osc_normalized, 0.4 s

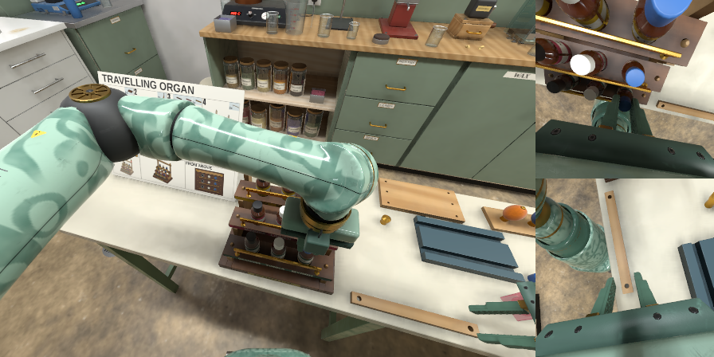R 219 -390 56, 11 46 -88, 97 -24 0, 33. L 336 -80 122, 0 1 -100, -23 -97 -1, 19. Base. Head 0 50. Camera 173 0 518, 64 0 -77, 0 -100 0

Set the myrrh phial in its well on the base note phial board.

[0.000, 0.000, 0.000, 0.000, 0.000, 0.000, 0.40, 0.004, 0.005, -0.064, 0.000, 0.000, 0.000, 0.98, 0.000, 0.000, 0.000, 0.000, 0.000]
